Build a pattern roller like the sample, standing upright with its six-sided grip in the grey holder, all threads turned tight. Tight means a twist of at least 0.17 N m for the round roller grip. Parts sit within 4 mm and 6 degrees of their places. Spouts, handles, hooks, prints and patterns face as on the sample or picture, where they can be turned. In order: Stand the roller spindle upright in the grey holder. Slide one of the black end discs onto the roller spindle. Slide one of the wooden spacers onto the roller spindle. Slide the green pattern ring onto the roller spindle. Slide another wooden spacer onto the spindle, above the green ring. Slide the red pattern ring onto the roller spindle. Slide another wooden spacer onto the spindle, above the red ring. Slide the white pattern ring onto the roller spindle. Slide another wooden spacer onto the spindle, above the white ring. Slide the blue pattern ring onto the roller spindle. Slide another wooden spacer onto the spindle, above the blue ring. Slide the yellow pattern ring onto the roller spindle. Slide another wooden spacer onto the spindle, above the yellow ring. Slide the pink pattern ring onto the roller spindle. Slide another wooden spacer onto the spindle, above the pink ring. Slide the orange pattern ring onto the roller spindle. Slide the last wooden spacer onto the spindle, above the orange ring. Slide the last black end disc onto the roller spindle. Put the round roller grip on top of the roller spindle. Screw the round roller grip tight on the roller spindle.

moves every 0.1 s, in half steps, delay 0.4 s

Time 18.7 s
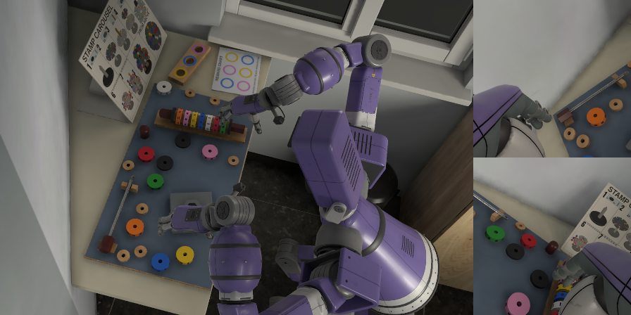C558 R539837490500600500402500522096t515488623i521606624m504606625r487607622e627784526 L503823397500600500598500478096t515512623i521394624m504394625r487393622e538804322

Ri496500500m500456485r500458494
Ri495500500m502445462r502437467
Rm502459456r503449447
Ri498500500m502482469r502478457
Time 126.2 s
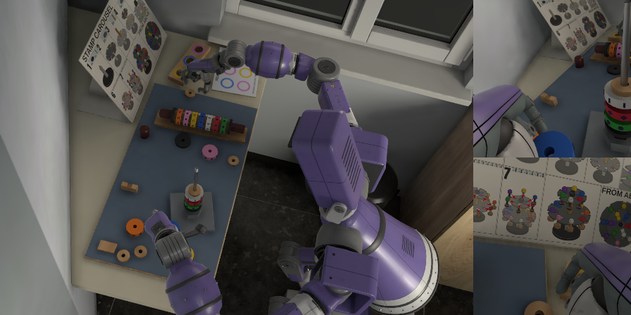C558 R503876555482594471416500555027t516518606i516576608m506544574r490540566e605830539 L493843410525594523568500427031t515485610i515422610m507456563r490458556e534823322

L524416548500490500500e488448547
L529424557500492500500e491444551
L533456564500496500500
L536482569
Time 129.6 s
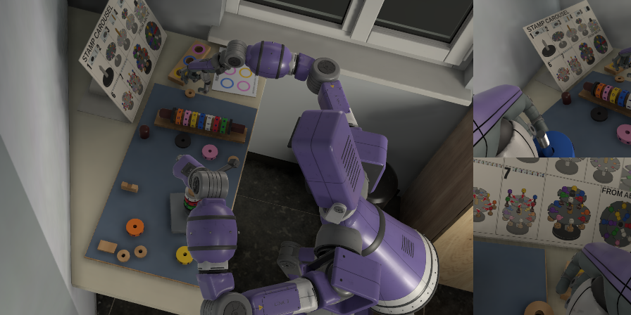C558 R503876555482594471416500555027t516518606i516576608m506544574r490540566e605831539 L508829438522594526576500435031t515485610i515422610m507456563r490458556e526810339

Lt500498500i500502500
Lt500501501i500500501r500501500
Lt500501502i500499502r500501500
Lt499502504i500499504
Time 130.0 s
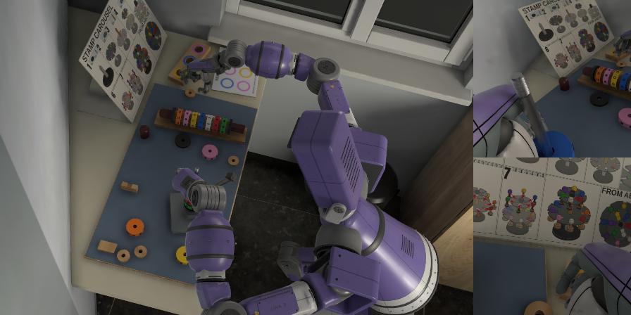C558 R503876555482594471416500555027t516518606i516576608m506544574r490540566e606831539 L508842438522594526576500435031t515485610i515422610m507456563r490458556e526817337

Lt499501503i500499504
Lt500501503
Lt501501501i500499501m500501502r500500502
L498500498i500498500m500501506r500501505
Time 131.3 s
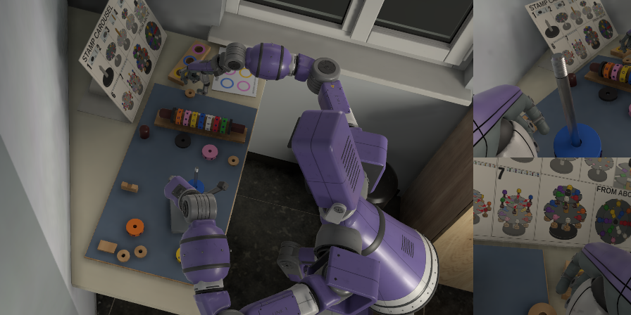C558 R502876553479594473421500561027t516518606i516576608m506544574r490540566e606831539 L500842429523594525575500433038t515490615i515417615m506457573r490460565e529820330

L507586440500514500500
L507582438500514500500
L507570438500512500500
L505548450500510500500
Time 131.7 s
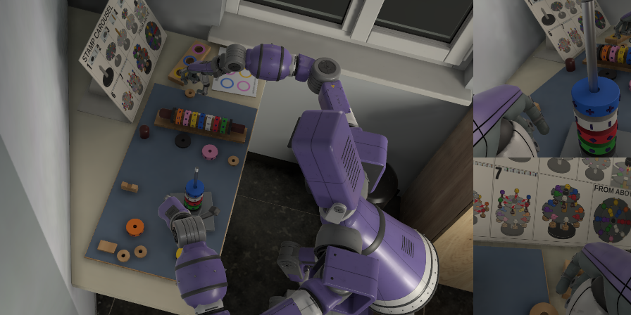C558 R502876553479594473422500562027t516518606i516576608m506544574r490540566e606830539 L500858417525594523568500427038t515490615i515417615m506457574r490460566e535828320

L503530466
L501514484
hold
hold
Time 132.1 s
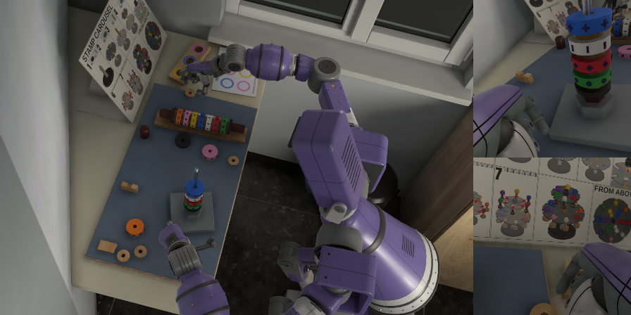C558 R502876553479594473422500562027t516518606i516576608m506544574r490540566e606830539 L502872406527594522562500422038t515490615i515417615m506457574r490460566e543834312

hold
R498508498
R497516493
R496524491
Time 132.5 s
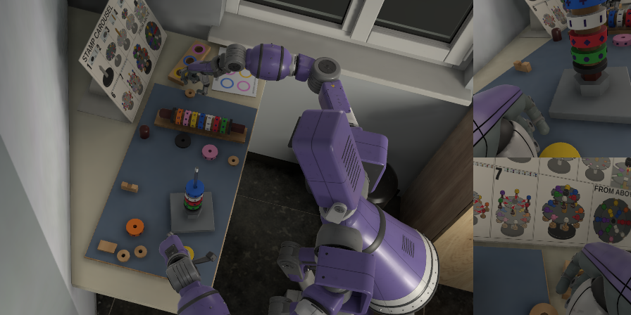C558 R502876553479594473422500562027t516518606i516576608m506544574r490540566e606830539 L502875403527594521561500421038t515490615i515417615m506457574r490460566e544834311

R495526493
R497524497
R500520500t500503500i500497500
R500512500t501505500i501495500
R500506500
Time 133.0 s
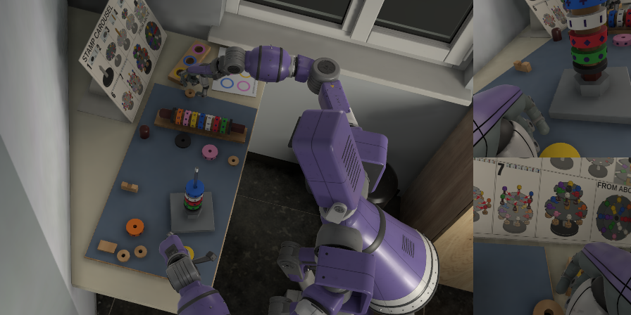C558 R501880552479594473421500562027t516518606i516576608m506544574r490540566e605831539 L502875403527594521561500421038t515490615i515417615m506457574r490460566e544834311

Ri501495500
Ri500495500
hold
Rt499500500i500499499r500500499
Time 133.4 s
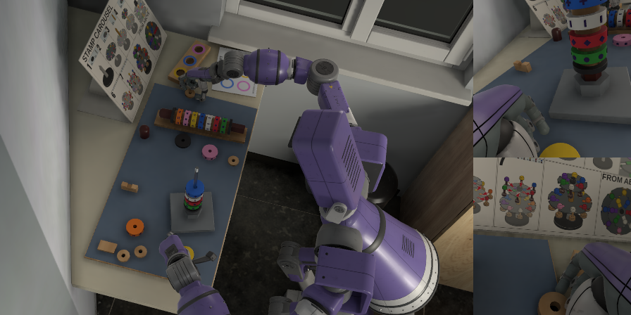C558 R501883552479594473422500562023t517521606i517572608m506544574r490540566e605832539 L502875403527594521561500421038t515490615i515417615m506457574r490460566e544834311

Rt500504499i501496498m500499498r500500498
Rt500508498i501493497m500500497r500500497
Rt500508498i501492497m500500497r500500497
Rt500509498i501490497m500500497r500500497
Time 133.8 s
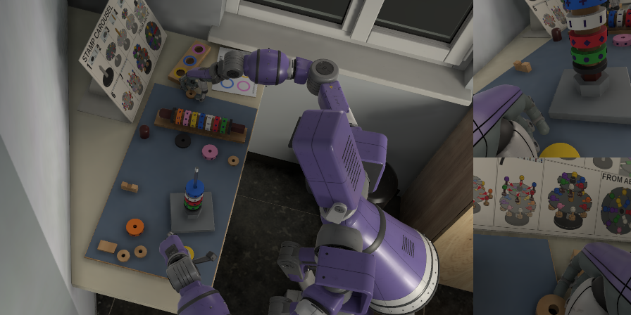C558 R501883552479594473422500562020t517521606i517569608m506544574r490540566e605832539 L502875403527594521561500421038t515490615i515417615m506457574r490460566e544834311

R500500500i502490497m500500497r500500497
R500488500m500500497r500500497
R499472494500498500500t500509497m500500497r500500497
R500448471500496500500t500506498i501492497m500500497r500501497
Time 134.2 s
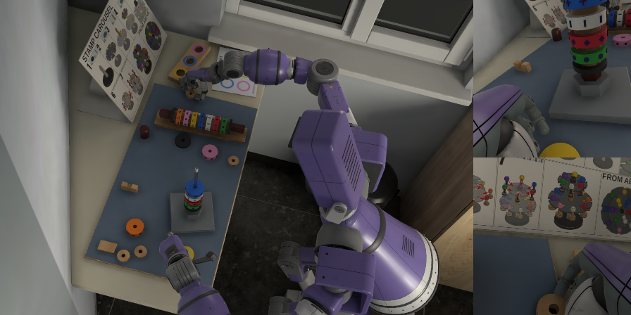C558 R501883552479594473422500562019t517523606i517568607m506544570r490540563e605832539 L502875403527594521561500421038t515490615i515417615m506457574r490460566e544834311

R502436445500492500500t499503498i500495498m500500497r500501497
R502432425500488500500m500500497
R504436413500486500500t500503498m500501498r500501499
R505440411500486500500t500504499i501493498m500501498
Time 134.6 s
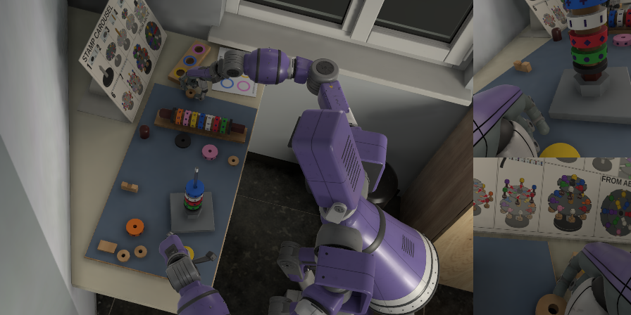C558 R501879551479594473421500561018t517523607i518568608m506544567r490540559e606831539 L502875403527594521561500421038t515490615i515417615m506457574r490460566e544834311

R503442409500486500500t500505498i501492497r500502499
R502440406500486500500t500506498i502491497e486478499
R503444409498488498500t500505498i501492497
R503440409498486498500t500506498i502491497
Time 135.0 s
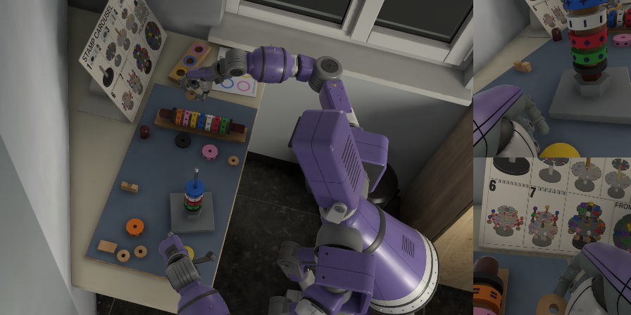C558 R502866535481594471416500555018t517523607i517569608m506544564r490541557e607828540 L502875403527594521561500421038t515490615i515417615m506457574r490460566e544834311

R503440409498486500500t500507497i501490496
R503444411500486500500t500508497
R503442409500486500500i502489496
R503442409500486500500
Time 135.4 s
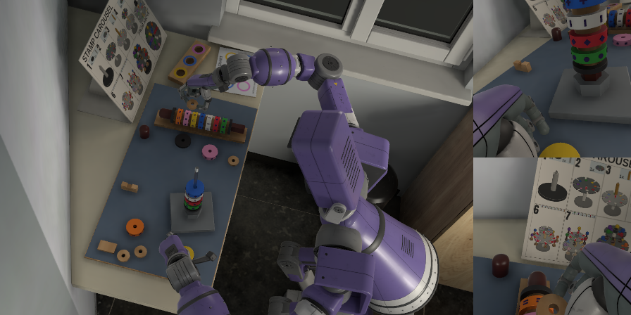C558 R503854516484594470412500547019t517523607i517569608m506545563r490543556e603824539 L502875403527594521561500421038t515490615i515417615m506457574r490460566e544835311

R503442411500486500500
R503440409498486500500t500507497i501491496
R503440409498486500500t500506498i501491497e452462475
R504440407500486500500t500505498i501492497e451458471
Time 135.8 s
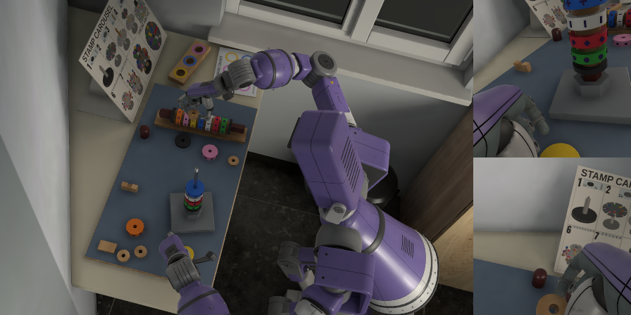C558 R504842498487594469408500538019t517523607i517569608m506545563r490543556e596820537 L502875403527594521561500421038t515490615i515417615m506457574r490460566e544835311

R504440407500488500500t500504498i501493497e450456467
R503444409498488500500t500503498e451458463
R503440409498486500500i501494498
R503444409500486500500
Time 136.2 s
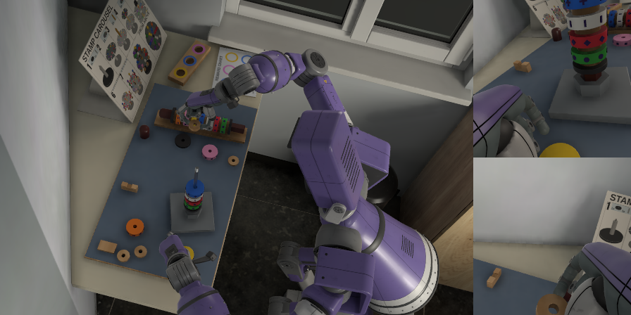C558 R505828476490594467404500528019t517523607i517569608m506545563r490543556e586813532 L502874403527594521561500421038t515490615i515417615m506457574r490460566e544835311

R504446405500486500500
R504464407500490500500
R504482413500494500500
R503498431e473476464
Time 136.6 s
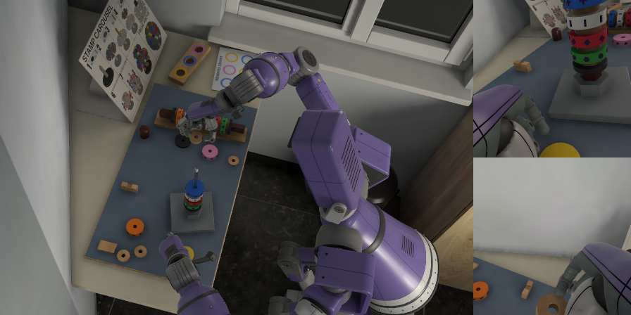C558 R506818460493594466402500520019t517523607i517569608m506545563r490543556e576804523 L502875403527594521561500421038t515490615i515417615m506457574r490460566e544835311

R502504453
R501504476m500500501
hold
hold
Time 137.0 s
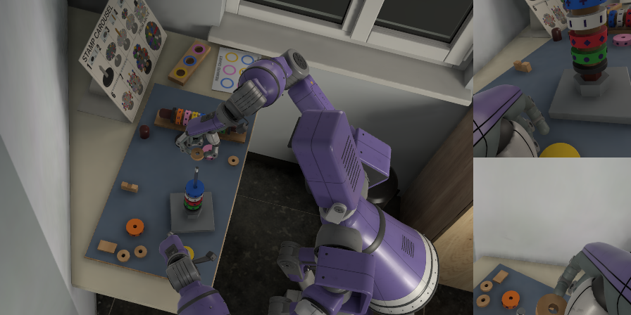C558 R507811442496594467401500514019t517523607i518569608m506545563r490543556e568798513 L502875403527594521561500421038t515490615i515417615m506457574r490460566e544835311

hold
hold
R500504502497500503500
R500508502496500507500
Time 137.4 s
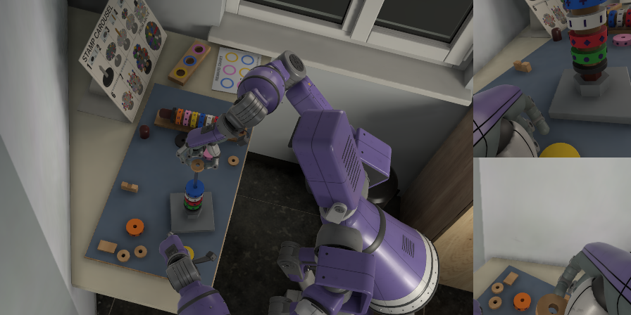C558 R507812437495594466401500514019t517523607i518569608m506545564r490543556e567797512 L502875403527594521561500421038t515490615i515417615m506457574r490460566e544834311

R500510502
R500512502
R500512502
R500512500
R500512500
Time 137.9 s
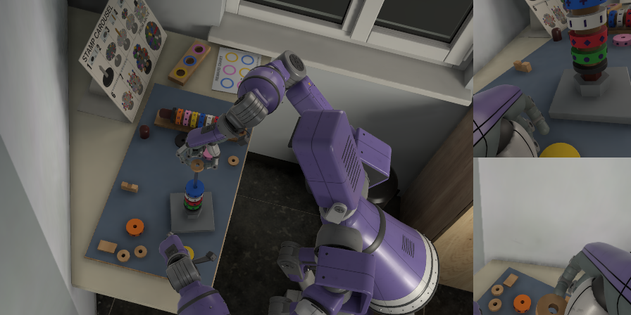C558 R507813437493593465401497514019t517523607i518569608m506545564r490543556e567798514 L502875403527594521561500421038t515490615i515417615m506457574r490460566e544834311

R500514500
R500512500
R500512500
R500512500
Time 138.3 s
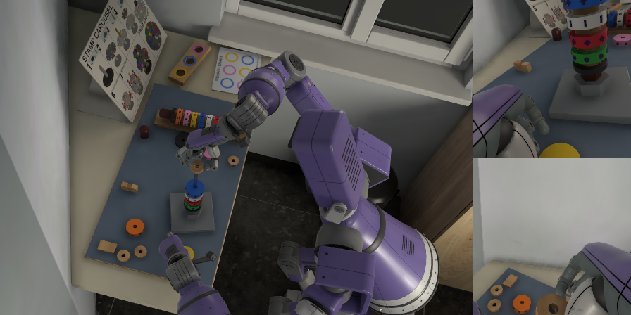C558 R507815438492593465401497514019t517523607i518569608m506545564r490543556e567800514 L502875403527594521561500421038t515490615i515417615m506457574r490460566e544834311

R500512500
hold
hold
hold
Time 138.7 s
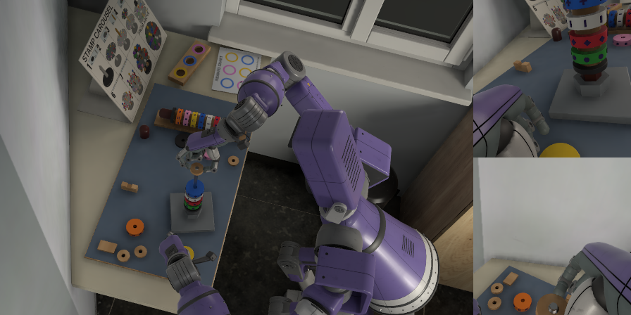C558 R507818438492593465401497514019t517523607i518569608m506545564r490543556e567801515 L502875403527594521561500421038t515490615i515417615m506457574r490460566e544834311

R500514500
R500532500
R500558500502500498500
R500574500503500497500e496530509
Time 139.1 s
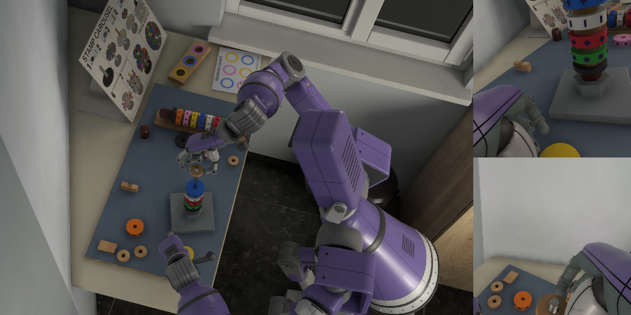C558 R507819438492593465401497514019t517523607i518569608m506545564r490543556e567801515 L502875403527594521561500421038t515490615i515417615m506457574r490460566e544834311

R500578500e498530510
R500572500501500496500e498526508
R500550500
R500530500t499502499i500495498
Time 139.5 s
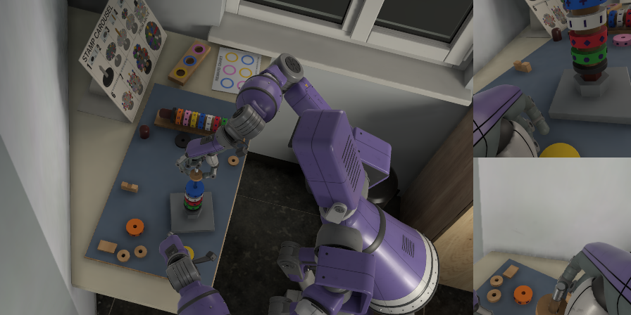C558 R507829438493594466401498514019t517523607i518569608m506545564r490543556e566806517 L502875403527594521561500421038t515490615i515417615m506457574r490460566e544834311

Rt500501500i500498500
Rt500499500i500501500
Rt500498500
Rt500498500i500502500
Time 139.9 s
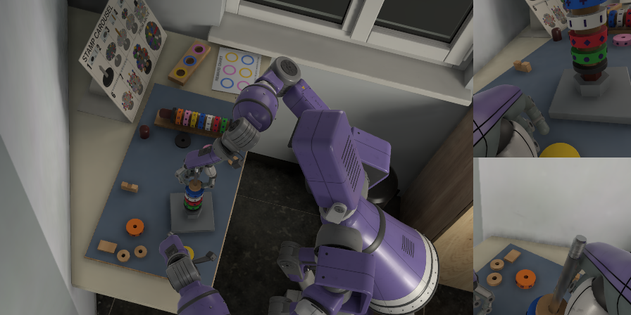C558 R507840438495594466401500514019t517523607i517569608m506545564r490543556e566810518 L502875403527594521561500421038t515490615i515417615m506457574r490460566e544835311

Rt500497500i500502500
Rt499495500i500506500m500500502r500499501
Rt499497499i499505499m500499505r500499505
Ri499503499m500499507r500497506
R500500502m500499507r500498507
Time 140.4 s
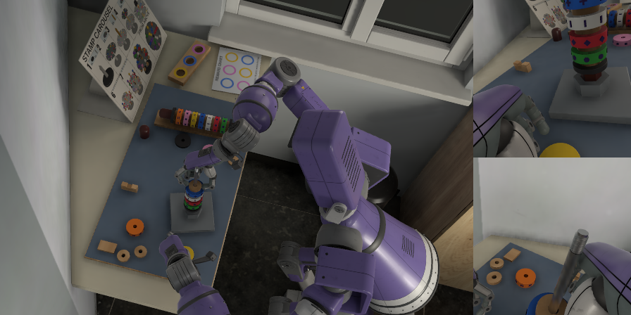C558 R507841438495594466401500514023t517521607i517571608m506545564r490543556e566811518 L502875403527594521561500421038t515490615i515417615m506457574r490460566e544835311

R503498515m500500505r500499505
R505498534500498500500m500500503
R510498559500494500500m500500502r500500502
R516502577500488500500
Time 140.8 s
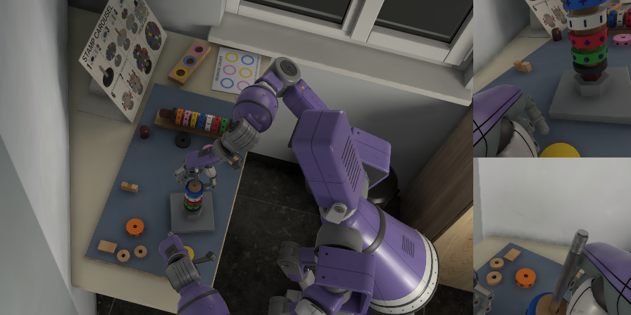C558 R507841438495594466401500514027t516518606i516576608m506544571r490540562e566810518 L502875403527594521561500421038t515490615i515417615m506457574r490460566e544835311

R530522580500482500500
R542548572500478500500
R549562568500476500500e591540550
R555566569500476500500
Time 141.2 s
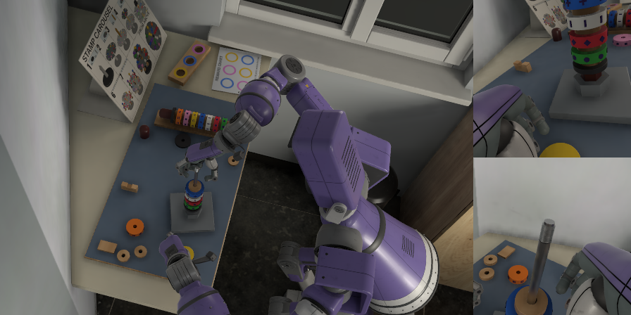C558 R509840448496594466401500510027t516518606i516576608m506544574r490540566e574814525 L502875403527594521561500421038t515490615i515417615m506457574r490460566e544835311

R555566569500474498500
R555568569500474498500
R554570571500474500500
R554570571500474500500
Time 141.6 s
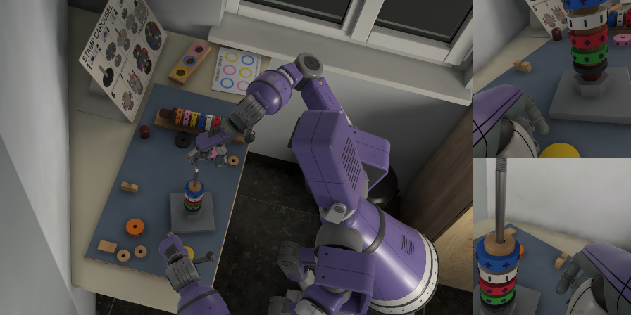C558 R518852463501594466400499494027t516518606i516576608m506544574r490540566e592822536 L502875403527594521561500421038t515490615i515417615m506457574r490460566e544835311

R553566567500474500500
R548560561500476498500
R539546549500482500500
R525530534500488500500
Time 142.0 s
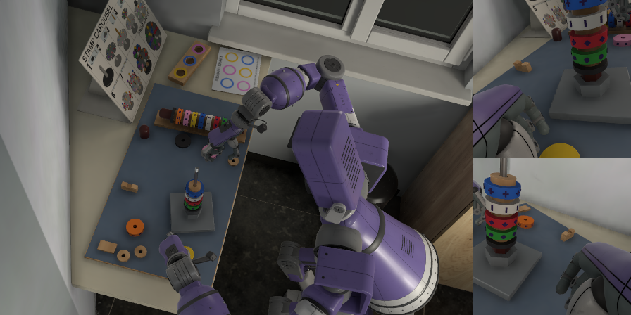C558 R530866477508594467403499476027t516518606i516576608m506544574r490540566e612829540 L502874403527594521561500421038t515490615i515417615m506457574r490460566e544835311

R513516517
hold
R500502500502498498500
hold
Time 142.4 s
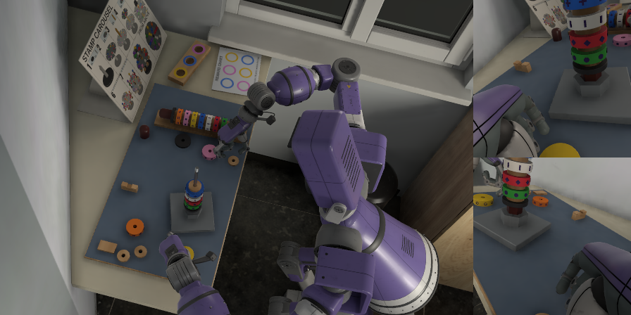C558 R538875488512594467407499464027t516518606i516576608m506544574r490540566e623830540 L502875403527594521561500421038t515490615i515417615m506457574r490460566e544835311

hold
L504510499
L509522498500502500500
L509528498
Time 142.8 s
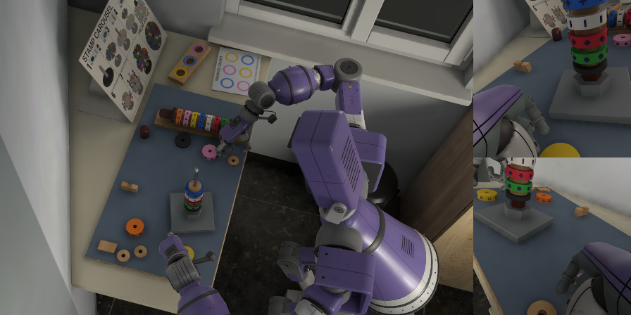C558 R539876488513594468407500462027t516518606i516576608m506544574r490540566e623830540 L502875403527594521561500421038t515490615i515417615m506457574r490460566e544835311

L506526499t500497496i500502496
L504520501t501495493i501505493
L500514500t501495493i501504493
L500508500t501496496i501504496
